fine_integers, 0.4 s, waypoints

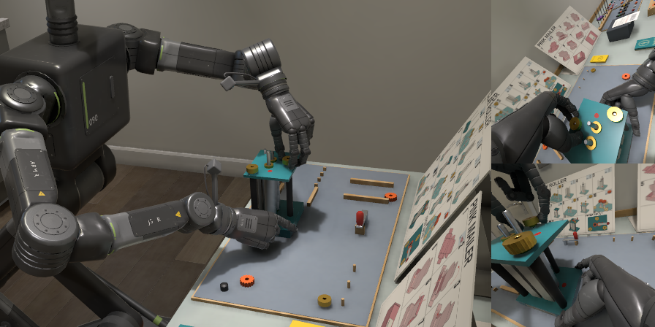R 490 -47 26, -1 77 -64, 100 1 0, 66, tips 15 -8 124, 16 102 125, 6 45 63, -10 43 56, -22 42 51. L 522 7 169, 0 0 -100, -81 59 0, 26, tips 15 -27 125, 24 -67 125, 6 -67 125, -10 -40 62, -21 -39 56. Base. Camera 896 -1253 821, -31 84 -45, 94 32 -6
48979,-4711,2631,-16908,-17139,-7898,6650,1521,-801,12406,1566,10188,12465,623,4509,6280,-984,4264,5583,-2179,4211,5073,52207,729,16868,14286,-27941,-38,2560,1526,-2667,12452,2443,-6732,12542,625,-6723,12492,-971,-3960,6219,-2123,-3889,5642,0,0,0

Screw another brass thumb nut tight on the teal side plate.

49012,-4778,2536,-16912,-17123,-7890,5140,1493,1771,12699,1601,7668,12835,626,4432,6345,-996,4290,5579,-2113,4130,5120,52178,535,16880,22399,-22037,-14,503,1524,-3150,12455,2354,-6340,12548,624,-6226,12493,-1008,-4062,6630,-2114,-3883,5984,13,-9,3
